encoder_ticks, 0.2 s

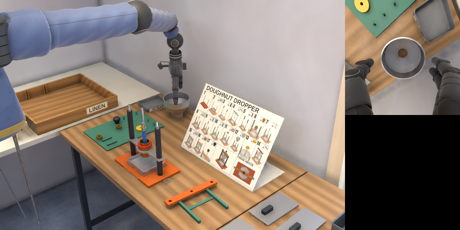R joints 85 -4 -119 36 -68 19 91, 994 41 131, 0 1 -100, 71 70 0, 148, tips 0 -86 177, 15 84 178, -15 84 178. Torso joints 883. Base. Camera -269 -1366 1036, 58 66 -48, 74 -67 -3
3016,1998,699,2456,1273,2267,3083,148,0,-86,177,15,84,178,-15,84,178,883,0,0,2048

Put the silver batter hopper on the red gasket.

3012,1994,698,2450,1275,2268,3081,148,0,-87,177,15,85,178,-15,85,178,883,0,0,2048
